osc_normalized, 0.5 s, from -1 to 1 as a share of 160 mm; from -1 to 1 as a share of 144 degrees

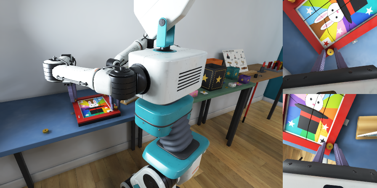R 343 80 864, 0 0 -100, -2 -100 0, 33. L 604 226 865, 0 0 -100, -76 65 0, 33. Base. Camera -342 532 1323, 65 -63 -42, -69 -72 3

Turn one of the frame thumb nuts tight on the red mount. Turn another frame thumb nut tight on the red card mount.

[0.001, -0.001, 0.002, -0.001, 0.000, 0.434, 0.49, 0.000, 0.000, -0.001, 0.001, 0.001, 0.421, 0.48, 0.000, 0.000, 0.000]
